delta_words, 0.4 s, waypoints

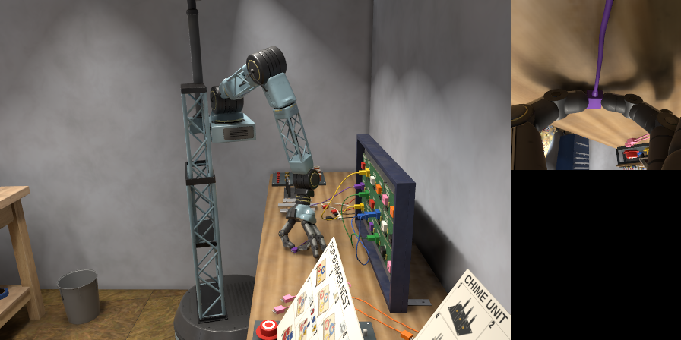R 123 741 1430, -20 90 -39, 81 -7 -58, 14, tips 0 -21 157, 30 115 164, 0 16 159, -30 102 173. Base. Camera 753, -1 28 96, 100 5 0

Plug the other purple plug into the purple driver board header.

R right 1 up 30 near 2 tipaway 1 ccw 9 tipleft 1 close 14t500510495i500486509m500484492r500494503 B500500500
